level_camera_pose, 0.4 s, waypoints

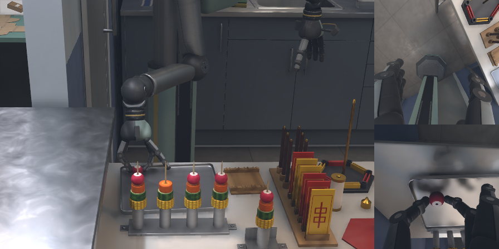R -132 824 1528, 5 95 -31, 99 0 17, 27, tips 0 -23 145, 23 91 138, 0 22 146, -23 90 139. L 415 575 1839, 0 100 0, -57 0 -82, 126, tips 0 76 145, 23 -74 147, 0 -74 147, -23 -74 147. Base. Camera 855, 1 41 91, 100 -2 0
R467706632505595469599500517027t500500500i500500500m500500500r500500500 L604644710500600500443500418126t500500500i500500500m500500500r500500500 B500500500

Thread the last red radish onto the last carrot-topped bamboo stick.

R469691627508595471596501529012t500508497i500496503m500488497r500493504
